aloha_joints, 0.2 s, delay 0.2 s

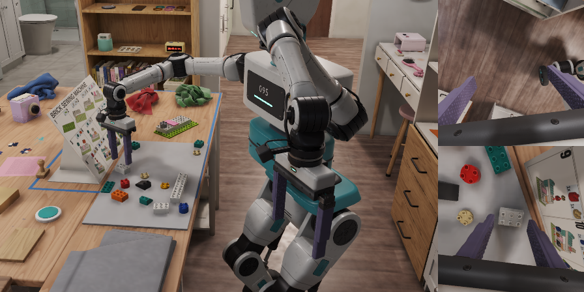R joints 74 62 -80 87 83 -86 -4, 488 -403 62, 0 0 -100, 48 -88 0, 60. L joints 143 -10 117 103 40 71 110, 354 471 287, 0 0 -100, 0 -100 0, 128. Torso joints 303. Base. Camera 838 1064 861, -41 -79 -45, -89 45 1
[2.489, -0.181, 2.049, 1.791, 0.692, 1.245, 1.915, 1.00, 1.291, 1.085, -1.390, 1.512, 1.445, -1.497, -0.076, 0.47, 0.303, 0.000, 0.000, 0.000]

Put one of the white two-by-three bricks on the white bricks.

[2.490, -0.181, 2.049, 1.790, 0.692, 1.245, 1.915, 1.00, 1.282, 1.088, -1.390, 1.515, 1.441, -1.484, -0.076, 0.47, 0.303, 0.000, 0.000, 0.000]
